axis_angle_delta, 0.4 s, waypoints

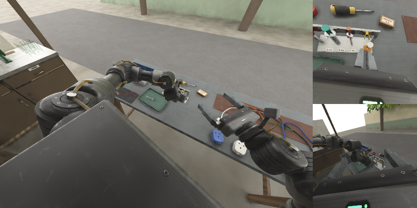R 437 52 329, 41 91 -7, 91 -41 5, 110. L 594 251 74, 69 2 -72, 3 -100 0, 9. Camera 106 50 635, 45 41 -79, 67 -74 0

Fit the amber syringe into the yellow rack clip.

right position: 0.0 0.0 0.0
left position: 2.5 0.5 0.0; rotation: -0.02 1.00 -0.01 4.6; gripper: 0.0
